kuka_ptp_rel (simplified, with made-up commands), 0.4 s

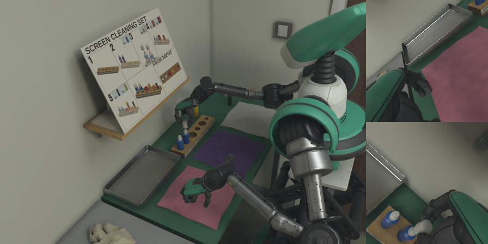R joints 50 13 -45 92 19 -86 38, 568 -14 133, -1 1 -100, 99 13 -1, 15, tips 15 30 124, 24 60 125, 7 60 125, -11 43 56, -22 42 51. L joints -41 44 30 143 39 -65 22, 327 329 86, -1 -1 -100, -100 0 1, 47, tips 15 -16 124, 24 -77 125, 7 -78 125, -10 -40 66, -22 -39 60. Torso joints 283. Base. Camera -90 1070 1029, 43 -70 -57, -87 -49 -5

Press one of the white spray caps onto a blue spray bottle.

R: PTP_REL {A1 0.52, A2 0.26, A3 -0.87, A4 -0.30, A5 0.48, A6 0.35, A7 0.68}
R: GRIP(0.0)
L: PTP_REL {A1 0.01, A2 0.01, A3 -0.06, A4 -0.08, A5 -0.02, A6 0.06, A7 -0.02}
